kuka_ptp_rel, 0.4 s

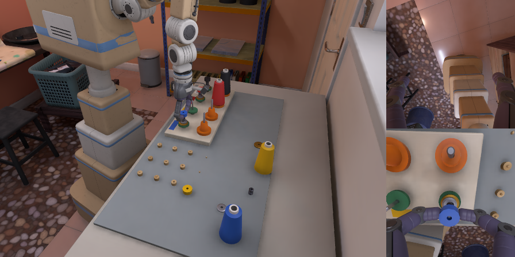R joints 6 132 -117 132 15 1 -122, -62 -530 935, 0 1 -100, -97 -24 0, 20, tips 0 -20 129, 0 16 129. L joints 120 3 -121 73 -70 36 -112, 454 134 1057, 0 0 -100, 0 -100 0, 126, tips 0 75 146, 0 -74 147. Torso joints 547. Base. Camera -696 -1009 1480, 66 45 -60, 57 -82 0

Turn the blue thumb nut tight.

R: PTP_REL {A1 2.11, A2 0.68, A3 -0.84, A4 0.32, A5 -1.29, A6 -0.13, A7 44.04}
R: GRIP(4.9)
R: SET_thumb({thumb_x 0.0, thumb_y 2.1, thumb_z 0.2})
R: SET_index({index_x 0.0, index_y -2.6, index_z -0.1})
L: PTP_REL {A1 0.01, A2 0.03, A3 0.03, A4 0.06, A5 0.00, A6 -0.03, A7 0.03}
